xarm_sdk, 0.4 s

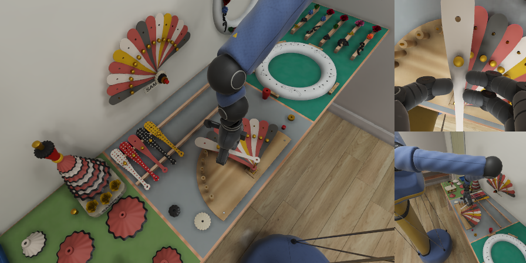R 573 -119 871, 1 0 -100, 31 -95 1, 15, tips 0 -22 159, 15 17 161, -15 15 160. Base. Camera 377 166 1590, 40 -32 -86, -72 -69 -8
arm.set_servo_cartesian([573.1, -118.8, 870.8, 179.6, -0.3, 18.3])
arm.set_gripper_position(82)
arm.move_thumb(0.0, -21.6, 159.0)
arm.move_index(15.2, 16.6, 160.6)
arm.move_middle(-15.2, 14.5, 160.4)
base.move(0.0, 0.0, 0.0)

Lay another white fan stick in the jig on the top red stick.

arm.set_servo_cartesian([572.5, -118.7, 863.0, 179.7, -0.3, 18.3])
arm.set_gripper_position(0)
arm.move_thumb(0.0, -19.0, 157.9)
arm.move_index(15.2, 12.8, 158.7)
arm.move_middle(-15.2, 14.2, 159.4)
base.move(0.0, 0.1, 0.0)
